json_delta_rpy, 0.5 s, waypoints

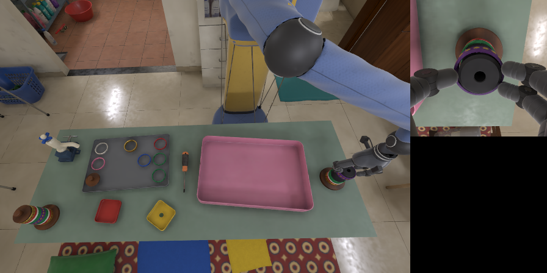R 754 279 130, 0 1 -100, 6 100 1, 52, tips 0 -38 164, 15 38 166, -15 37 166. Base. Camera 997 -295 914, -48 -3 -88, 1 100 -4

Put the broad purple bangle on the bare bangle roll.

{"arm": {"position": {"x": 0.1, "y": -0.4, "z": -43.4}, "rotation": {"roll": 0.0, "pitch": -0.1, "yaw": 0.0}, "grip": 0.25, "thumb": {"thumb_x": 0.0, "thumb_y": 2.0, "thumb_z": -0.5}, "index": {"index_x": 0.0, "index_y": -2.0, "index_z": -0.5}, "middle": {"middle_x": 0.0, "middle_y": -2.1, "middle_z": -0.4}}, "base": {"forward": -0.1, "left": 0.6, "turn_left": 0.0}}
